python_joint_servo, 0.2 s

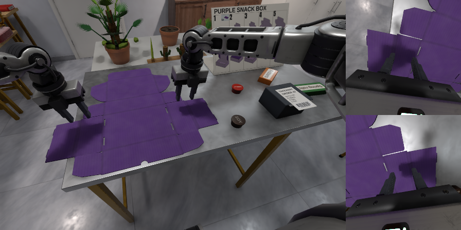R joints 90 37 -99 79 -86 76 -138, 533 -194 66, 5 8 -100, -1 -100 -9, 45. L joints 89 35 -98 78 -87 77 -138, 537 176 67, 4 -8 -100, -1 -100 8, 45. Torso joints 366. Base. Camera 117 -23 439, 66 -20 -73, -28 -96 0
right.servo_j([1.574, 0.651, -1.730, 1.387, -1.506, 1.327, -2.404])
right.gripper.move(0.045)
left.servo_j([1.561, 0.602, -1.708, 1.358, -1.515, 1.341, -2.401])
left.gripper.move(0.045)
torso.move(0.366)
base.move(0.000, 0.000, 0.000)

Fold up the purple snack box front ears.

right.servo_j([1.586, 0.776, -1.742, 1.649, -1.528, 1.326, -2.266])
left.servo_j([1.569, 0.731, -1.720, 1.630, -1.543, 1.339, -2.265])
